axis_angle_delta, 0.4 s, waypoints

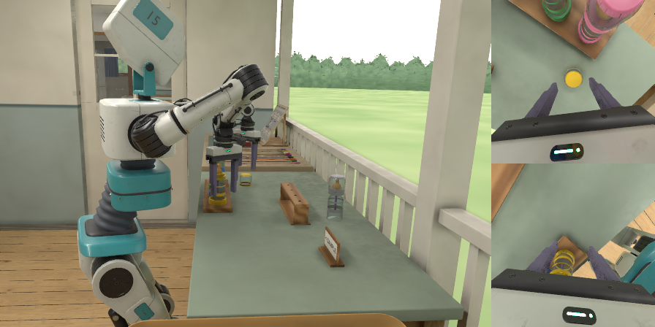R 338 -39 88, 0 0 -100, -96 -27 0, 78. L 577 300 96, -1 0 -100, -37 93 0, 80. Base. Camera -151 -1328 493, 40 89 -21, 92 -40 2

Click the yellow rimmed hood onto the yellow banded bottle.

right position: 0.0 0.0 0.0
left position: -0.1 0.1 -7.3; rotation: 0.13 -0.98 0.17 0.6
base: 0.0 0.0 0.0
